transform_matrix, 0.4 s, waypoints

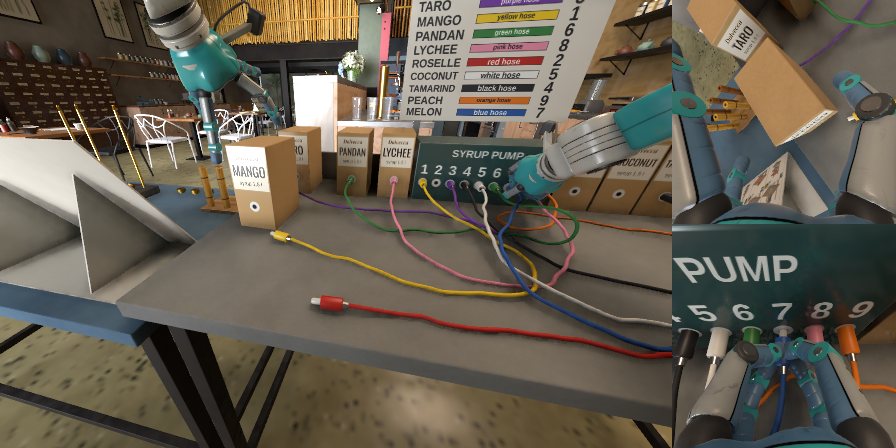R 635 -514 63, 76 -31 -57, -64 -50 -59, 7, tips 0 -5 121, 5 0 120, 0 15 121, -18 0 122. L 635 76 217, 59 -26 -76, -40 -91 0, 112, tips 0 63 123, 96 0 109, 0 -63 123, -96 0 109. Base. Head -9 28. Camera 167 -14 246, 88 -14 -46, -15 -99 0
right matrix: 0.102 -0.637 0.764 0.635 -0.811 -0.498 -0.307 -0.514 0.576 -0.588 -0.567 0.063; gripper: 0.007; thumb: 0.000 -0.005 0.121; index: 0.005 0.000 0.120; middle: 0.000 0.015 0.121; ring: -0.018 0.000 0.122
left matrix: 0.700 -0.403 0.590 0.635 -0.309 -0.915 -0.260 0.076 0.644 0.000 -0.765 0.217; gripper: 0.112; thumb: 0.000 0.063 0.123; index: 0.096 0.000 0.109; middle: 0.000 -0.063 0.123; ring: -0.096 0.000 0.109
base: 0.000 0.000 0.000
head: -0.154 0.481

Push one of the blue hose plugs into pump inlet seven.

right matrix: 0.100 -0.635 0.766 0.639 -0.810 -0.498 -0.308 -0.515 0.577 -0.590 -0.565 0.062; gripper: 0.000; thumb: 0.000 0.017 0.103; index: -0.025 0.000 0.092; middle: 0.000 -0.017 0.096; ring: 0.016 0.000 0.096
left matrix: 0.700 -0.403 0.590 0.636 -0.309 -0.915 -0.260 0.076 0.644 0.000 -0.765 0.217; thumb: 0.000 0.062 0.123; index: 0.095 0.000 0.109
head: -0.152 0.481
